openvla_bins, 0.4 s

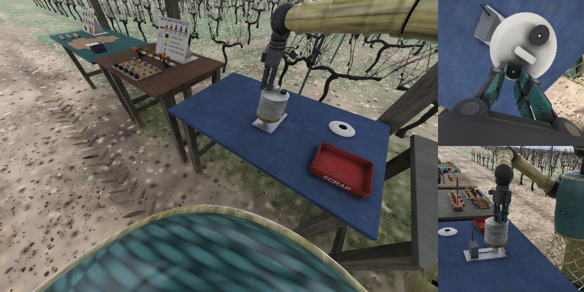R 226 -289 682, 0 64 77, -40 70 -59, 25. Base. Camera 557, 0 -65 -76

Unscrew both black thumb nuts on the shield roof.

128 128 128 126 129 127 82 128 128 128
